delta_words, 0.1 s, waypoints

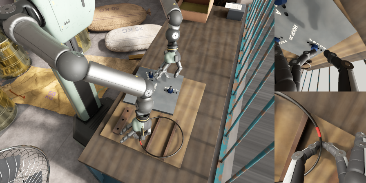R -38 891 425, -13 98 -15, -98 -15 -10, 0, tips 0 -6 144, 23 92 138, 0 6 146, -23 91 138. L 156 823 767, 3 91 -41, 96 9 25, 18, tips 0 18 145, 23 -101 131, 0 -17 147, -23 -101 131. Base. Camera 929, -4 78 62, 100 6 0

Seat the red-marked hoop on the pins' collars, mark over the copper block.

R up 2 tipaway 0 open 19t500483501i500507495m500512500r500507494 L left 5 up 5 near 37 ccw 6 open 7t500503500i500499499m500497500r500499499 B500500500
